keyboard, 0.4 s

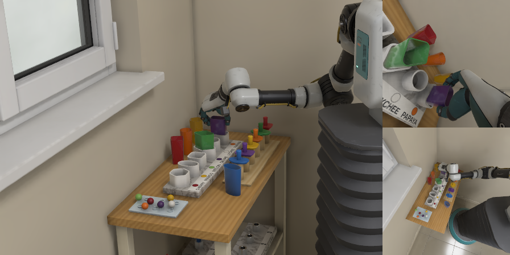R 58 709 1993, 20 85 49, -93 1 38, 48, tips 15 14 125, 24 77 126, 6 78 125, -10 42 56, -22 42 51. Base. Camera 809, -2 34 94, 100 5 0

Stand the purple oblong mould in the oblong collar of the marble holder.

> f3 x14 thumb 0 -12 1 index 0 5 0 middle 0 5 1
